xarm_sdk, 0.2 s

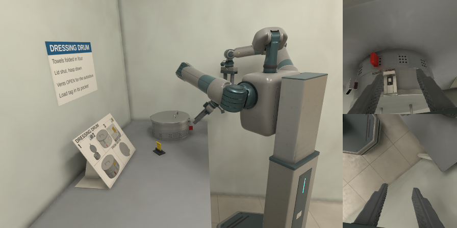R 548 -263 331, 0 0 -100, 100 0 0, 50. L 583 37 129, 53 46 -71, -67 74 -1, 67. Base. Camera -566 997 667, 80 -52 -31, -56 -83 -4
right.set_servo_cartesian([547.6, -262.5, 330.9, -179.9, -0.1, 89.8])
right.set_gripper_position(331)
left.set_servo_cartesian([583.3, 37.1, 129.4, -179.0, 44.5, -137.2])
left.set_gripper_position(442)
base.move(0.0, 0.0, 0.0)

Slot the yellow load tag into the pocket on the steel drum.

right.set_servo_cartesian([547.3, -261.5, 331.4, -179.9, 0.0, 89.8])
left.set_servo_cartesian([565.9, 76.5, 181.9, -179.3, 34.7, -129.9])
